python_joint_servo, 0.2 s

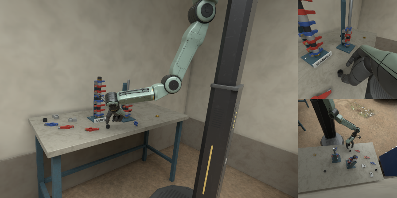R joints -46 12 66 -45 -91 151, 524 195 802, 50 -1 -86, -1 -100 1, 20, tips 20 29 149, 20 84 150, 8 52 90, -13 49 80. Torso joints 773. Base. Camera -264 945 1205, 54 -81 -21, -82 -57 9
arm.servo_j([-0.795, 0.209, 1.151, -0.789, -1.580, 2.635])
arm.gripper.move(0.020)
arm.move_thumb(0.020, 0.029, 0.149)
arm.move_index(0.020, 0.084, 0.150)
arm.move_middle(0.008, 0.052, 0.090)
arm.move_ring(-0.013, 0.049, 0.080)
torso.move(0.773)
base.move(0.000, 0.000, 0.000)

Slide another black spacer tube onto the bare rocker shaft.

arm.servo_j([-0.790, 0.209, 1.138, -0.787, -1.560, 2.639])
arm.gripper.move(0.021)
arm.move_thumb(0.020, 0.028, 0.149)
arm.move_index(0.020, 0.083, 0.150)
arm.move_middle(0.007, 0.053, 0.090)
